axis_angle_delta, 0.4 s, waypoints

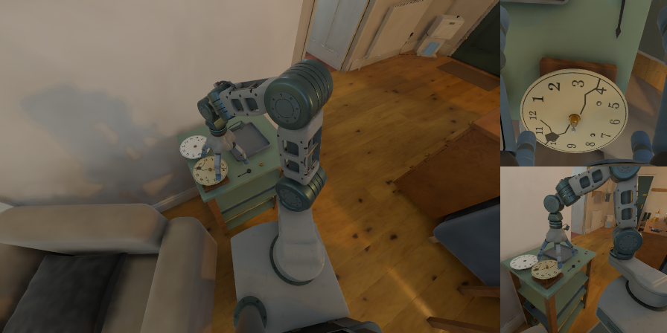R 467 180 115, 1 -1 -100, -94 35 -1, 160, tips 0 -94 158, 94 0 157, 0 94 157, -94 0 158. Base. Camera 10 151 712, 55 -10 -83, -17 -98 0

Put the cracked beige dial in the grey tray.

position: -1.8 6.9 0.1; rotation: 0.22 -0.02 -0.97 2.1; thumb: 0.0 0.0 0.0; index: 0.0 0.0 0.0; middle: 0.0 0.0 0.0; ring: 0.0 0.0 0.0
base: 0.0 0.0 0.0
